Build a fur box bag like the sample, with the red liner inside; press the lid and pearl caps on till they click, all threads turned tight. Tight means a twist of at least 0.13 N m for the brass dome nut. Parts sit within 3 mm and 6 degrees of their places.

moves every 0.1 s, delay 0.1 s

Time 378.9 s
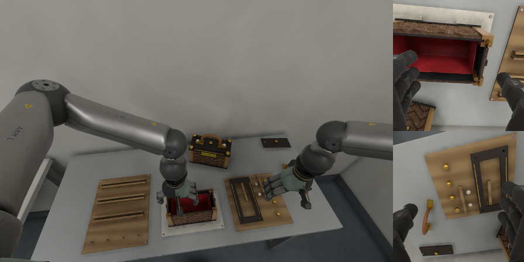C548 R570661319500600502400500499112t500434645i523564647m500564647r477564647e621550284 L471663314498600500401498487105t500562645i523439646m500439646r477439647e405557320

R472539519502495500500 L445491495e445487476
R473538519502495500500 L446492495500500500500
R472538520502495500500 L445492495
R473536519502495500500 L446491495500500500500
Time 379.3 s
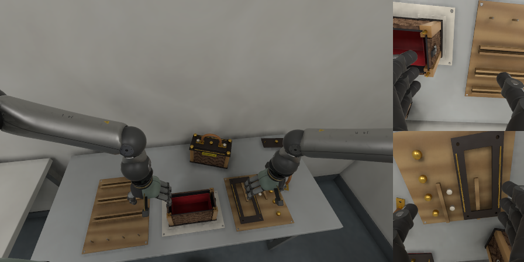C548 R560676327500600504400500493112t500434645i523564647m500564647r477564647e611558294 L451660312499600500401499487105t500562645i523439646m500439646r477439647e388553311

R476533516502496500500e468522518 L445491495
R481525513501497500500 L446491495500500500500
R490513506 L447492495
R497504501 L447492495500500500500
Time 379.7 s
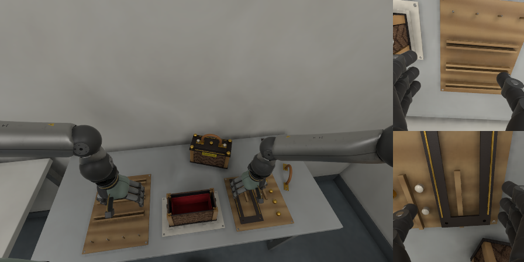C548 R550691334500600505401500487112t500434645i523564647m500564647r477564647e598568302 L428657310500600500401500487105t500562645i523439646m500439646r477439647e367551290

L454492495
L464493496500500500500
L481496498
L494498500
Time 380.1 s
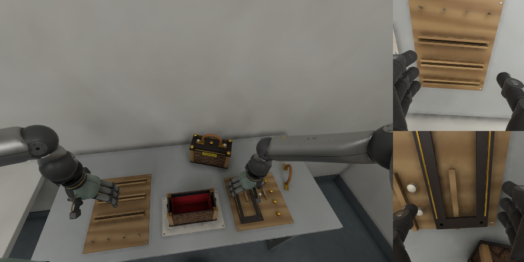C548 R549692335500600505401500486112t500434645i523564647m500564647r477564647e597569303 L408654309501600500401501487105t500562645i523439646m500439646r477439647e355551269

hold
hold
hold
hold
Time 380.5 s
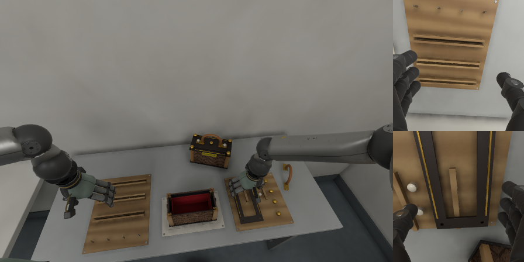C548 R549692335499600505401500486112t500434645i523564647m500564647r477564647e597569302 L406654309500600500401500487105t500562645i523439646m500439646r477439647e354551267

R502498498 L502499498
R502499498 L503499498
R502499498
hold
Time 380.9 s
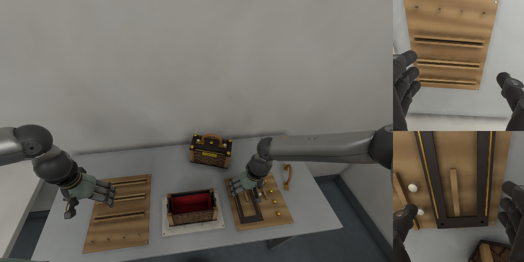C548 R549692335500600505401500486112t500434645i523564647m500564647r477564647e598569302 L406654309500600500401500487105t500562645i523439646m500439646r477439647e355551267

hold
hold
R498508499501500501500
R497516499
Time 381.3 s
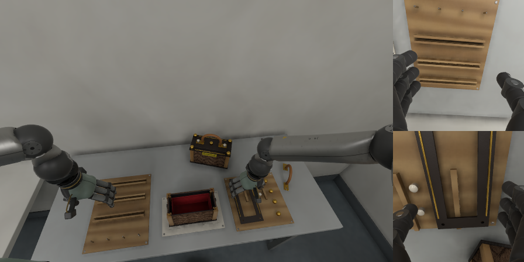C548 R549692335499600506401500486112t500434645i523564647m500564647r477564647e598569302 L406654309500600500401500487105t500562645i523439646m500439646r477439647e355551267

R498519500500500501500
R499517500
R500510500
hold
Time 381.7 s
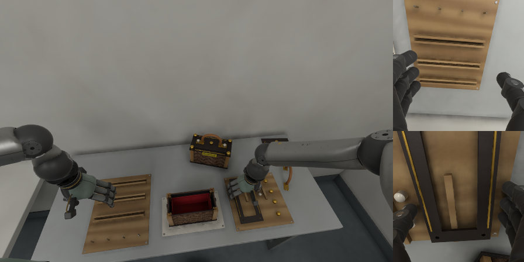C548 R548700335498600505401499486112t500434645i523564647m500564647r477564647e595575302 L406654309500600500401500487105t500562645i523439646m500439646r477439647e355551267

R501499499
hold
Rt500504500i500498500m500498500r500498500
Rt500507500i500495500m500495500r500495500
Rt500510500i500491500m500492500r500492500
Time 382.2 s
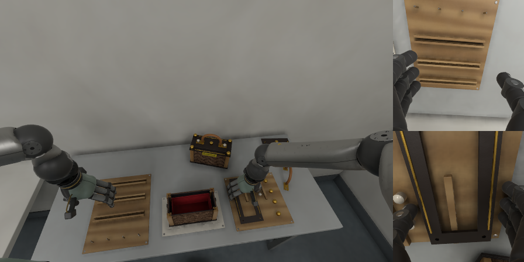C548 R548700335498600506401499486110t500435645i523563647m500563647r477563647e595575302 L406654309500600500401500487105t500562645i523439646m500439646r477439647e355551267

Rt500510500i500489500m500490500r500490500
Rt500508500i500494500m500495500r500495500
Rt500496500i500499500m500499500r500499500
Rt500501502i500498501m500498501r500498501
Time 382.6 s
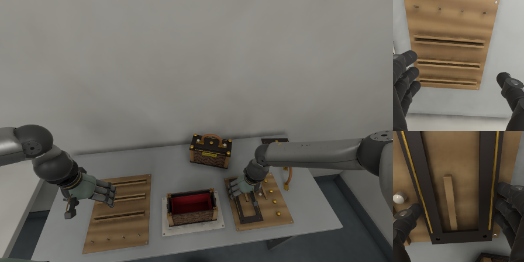C548 R548700335498600506401499486096t500442644i523556646m500556646r477556646e595575302 L406654309500600500401500487105t500562645i523439646m500439646r477439647e355551267

Rt500508502i500495501m500495501r500495501
Rt500514502i500494501m500493501r500493501
hold
Rt500514500i500492500m500491500r500491500
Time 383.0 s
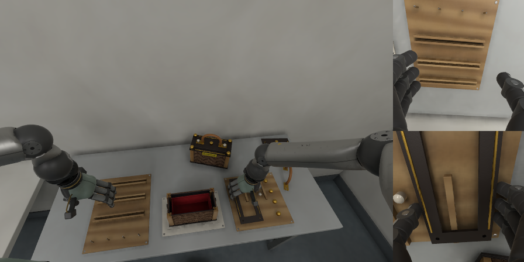C548 R548700335498600506401499486095t500442645i523555646m500555647r477555647e595575302 L406654309500600500401500487105t500562645i523439646m500439646r477439647e355551267

hold
hold
Rt500514501
hold
R501500499
hold
R501500500
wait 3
R501489499
R501479499
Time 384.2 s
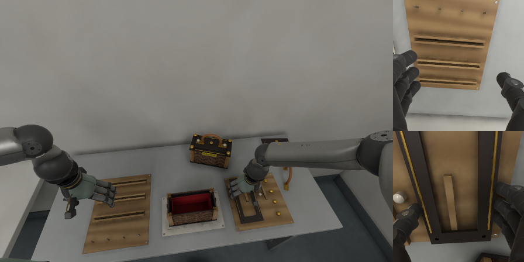C548 R548700335498600505401499486095t500441645i523554646m500554647r477554647e595575302 L406654309500600500401500487105t500562645i523439646m500439646r477439647e355551267

R501483499
R501494498
hold
hold
R500482499e503486502
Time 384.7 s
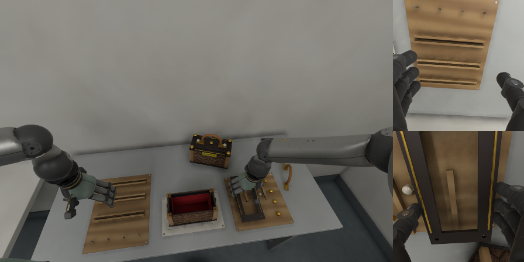C548 R548695336498600506401499486095t500441645i523554646m500554647r477554647e597571302 L406653309500600500401500487105t500562645i523439646m500439646r477439647e354551267

R501463499
R501451499
R500447498500499500500
R493446497500495500500e506468500
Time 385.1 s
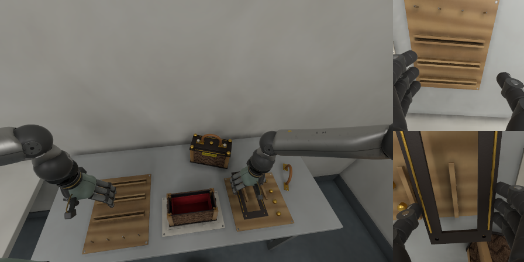C548 R548682335498600506401499486095t500441645i523554646m500554647r477554647e601563301 L406654309500600500401500487105t500562645i523439646m500439646r477439647e355551267

R487454494499490500500e498470504
R480470493499486500500 Le500498504
R476488491499483499500 L500499499
R473497490499482499500
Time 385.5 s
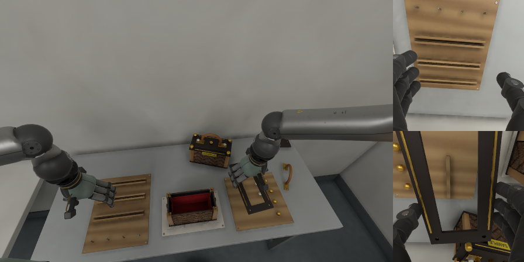C548 R543662334497600505404499473095t500441645i523554646m500554647r477554647e602550302 L406653309500600500401500487105t500562645i523439646m500439646r477439647e354551267

R473500490499482500500
R473500490499482500500
R474500489499482499500
R474499489499482499500
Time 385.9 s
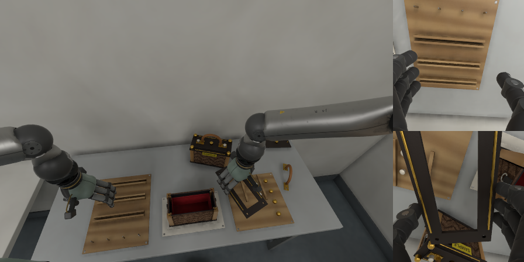C548 R531662330497600503415499448095t500441645i523554646m500554647r477554647e593550307 L406653309500600500401500487105t500562645i523439646m500439646r477439647e355551267

R474499489500482500500
R474499490500482500500
R474499490499482500500
R474499490499482500500
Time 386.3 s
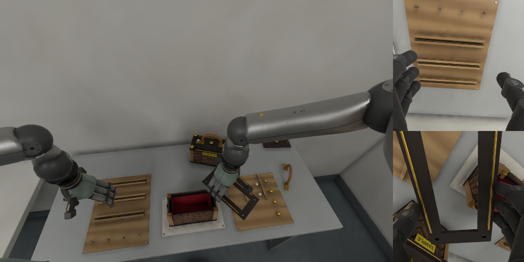C548 R519662325497600502433500426095t500441645i523554646m500554647r477554647e583550311 L406653309500600500401500487105t500562645i523439646m500439646r477439647e355551267

R473500489500481499500e470498508
R473499489500481499500e469497507
R474499490500482500500e473498506
R474499490500482500500
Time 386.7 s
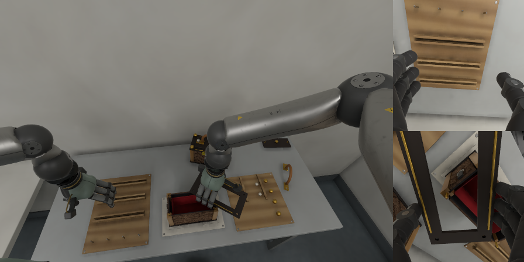C548 R507662321498600500456499410095t500441645i523554646m500554647r477554647e571549314 L406653309500600500401500487105t500562645i523439646m500439646r477439647e355551267

R475499490500482499500
R474499490500482499500
R473499490501482500500
R474499489501482500500
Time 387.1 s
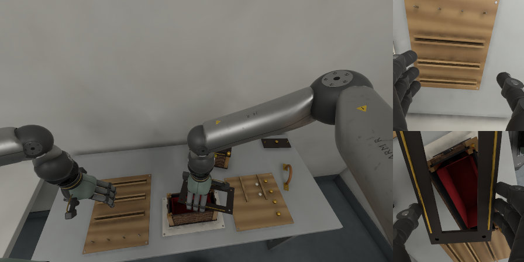C548 R494662316499600500486500401095t500441645i523554646m500554647r477554647e556549316 L407654309500600500401500487105t500562645i523439646m500439646r477439647e355551268

R475500490500483499500
R479506491500485499500
R486511494500490500500
R494508496500495500500
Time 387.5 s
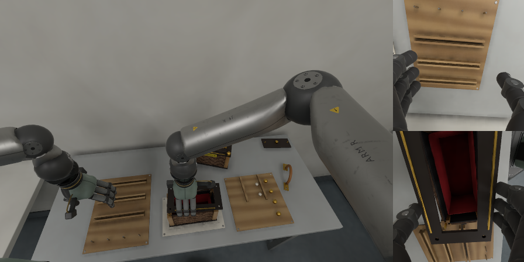C548 R484664313500600500508500400095t500441645i523554646m500554647r477554647e547550316 L407654309500600500401500487105t500562645i523439646m500439646r477439647e355551268

R499502498
hold
hold
R501502499
